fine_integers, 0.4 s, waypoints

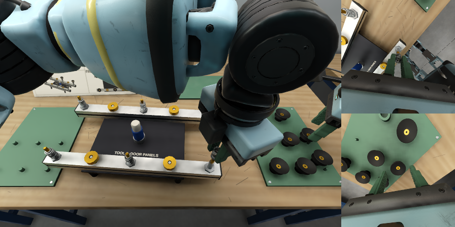R 454 -407 916, 0 0 -100, 80 -60 0, 60. L 339 -88 1008, 0 0 -100, -93 -37 0, 15. Base. Head 0 50. Camera 200 0 1282, 65 0 -76, 0 -100 0
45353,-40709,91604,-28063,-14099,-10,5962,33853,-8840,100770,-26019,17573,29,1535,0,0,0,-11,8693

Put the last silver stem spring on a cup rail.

45354,-40695,91579,-28079,-14104,16,5963,33796,-8788,99762,-26024,17593,17,31,3,-3,-1,-10,8697
